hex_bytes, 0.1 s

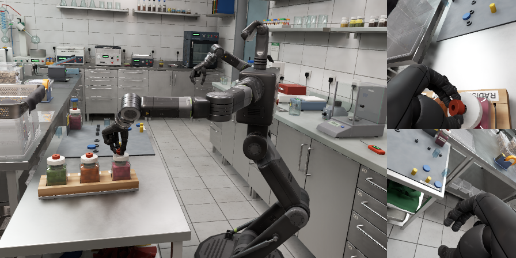R 43 282 2132, 0 100 0, -100 0 5, 30, tips 15 25 125, 24 69 126, 6 69 125, -10 40 66, -21 39 60. L -260 434 1235, 3 100 7, 74 3 -67, 16, tips 14 -29 124, 24 -61 126, 6 -59 125, -10 -43 56, -22 -42 51. Base. Camera 585, 1 26 96, 100 -5 0

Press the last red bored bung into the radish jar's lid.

800800800800800800AF98008008008008008008008008008008008008008008008048008078037C5803FCA800800800800800800800800800800800800800800800800800800
